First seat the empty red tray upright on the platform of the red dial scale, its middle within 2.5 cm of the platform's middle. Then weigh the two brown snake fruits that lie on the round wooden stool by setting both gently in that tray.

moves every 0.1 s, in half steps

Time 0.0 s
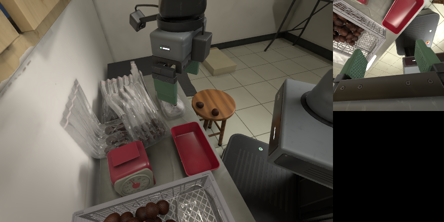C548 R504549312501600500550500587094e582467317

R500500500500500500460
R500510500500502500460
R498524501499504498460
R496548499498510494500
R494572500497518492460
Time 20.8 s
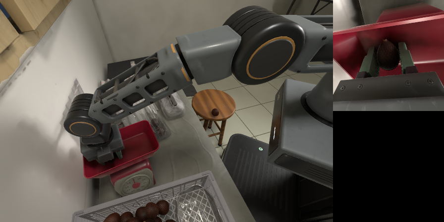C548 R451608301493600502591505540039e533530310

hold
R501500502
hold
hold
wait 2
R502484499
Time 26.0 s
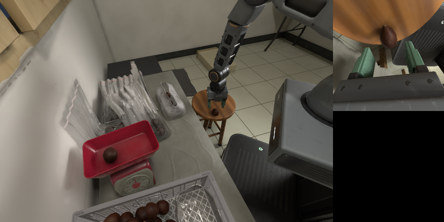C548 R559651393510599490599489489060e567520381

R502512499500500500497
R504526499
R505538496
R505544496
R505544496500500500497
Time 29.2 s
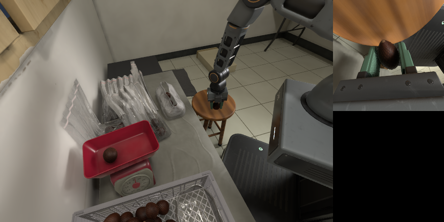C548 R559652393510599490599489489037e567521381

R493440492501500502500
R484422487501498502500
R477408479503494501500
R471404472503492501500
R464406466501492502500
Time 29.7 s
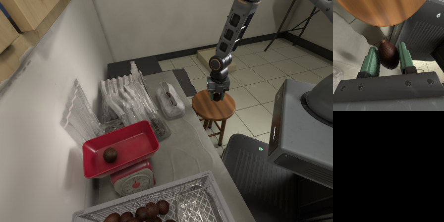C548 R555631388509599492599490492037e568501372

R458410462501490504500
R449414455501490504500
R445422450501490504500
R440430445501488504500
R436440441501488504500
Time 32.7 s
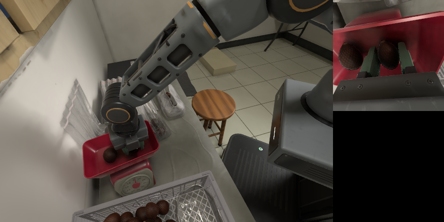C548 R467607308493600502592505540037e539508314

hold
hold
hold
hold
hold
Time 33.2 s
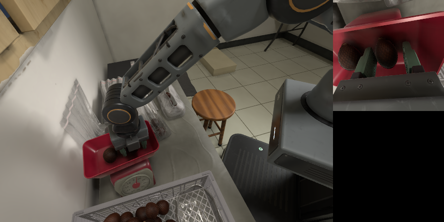C548 R467607308493600502592506540052e539508314

hold
R500486500
R502470499
R504448501
R506430500500500500540
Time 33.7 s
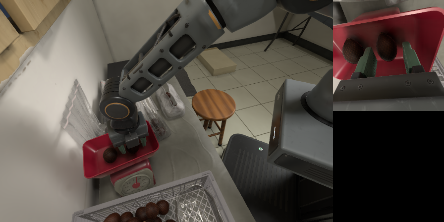C548 R468601308493600502592506540052e541504314

R510416498500500500540
R518414498499500498540
R537430501499500498540
R557446505500500500540
R577464506500500500535
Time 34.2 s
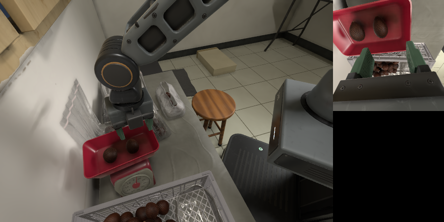C548 R476582308493600502592506540068e552489314

R588474506
R580482505
R566486506
R546490504
R531494504
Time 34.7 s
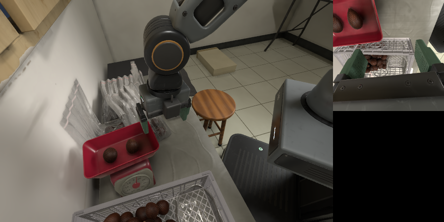C548 R495577310493600502591506540094e566476315

R515496501
hold
hold
hold
hold
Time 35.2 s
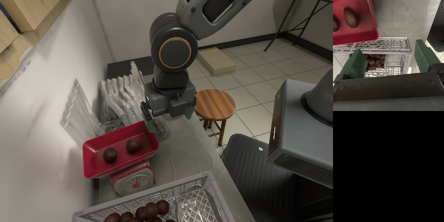C548 R497576310493600502592506540094e567475315

hold
hold
hold
hold
hold
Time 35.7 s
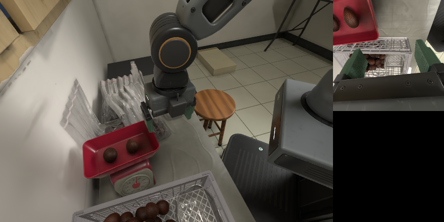C548 R497576310493600502592506540094e567475315

done
